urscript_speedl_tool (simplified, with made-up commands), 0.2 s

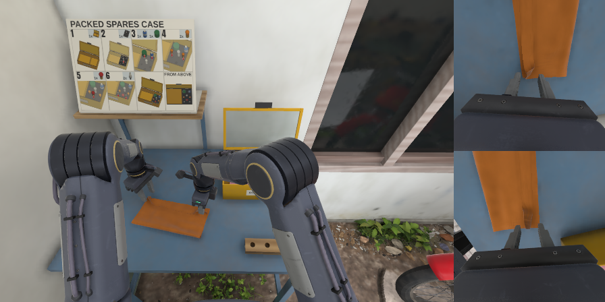R -89 640 407, -9 100 -1, 22 3 97, 36. L -319 643 463, 3 100 -7, -36 -6 -93, 37. Base. Head 0 41. Camera 696, 0 66 75, 100 0 0

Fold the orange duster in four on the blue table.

right: speedl(in_tool([0.003, -0.011, 0.012, -0.15, -0.17, -0.05]), a=5)
right: rq_move(172)
left: speedl(in_tool([0.010, -0.006, 0.009, 0.02, -0.18, 0.33]), a=5)
left: rq_move(169)
set_base([0.000, 0.000, 0.00])
set_head([0.00, 0.00])
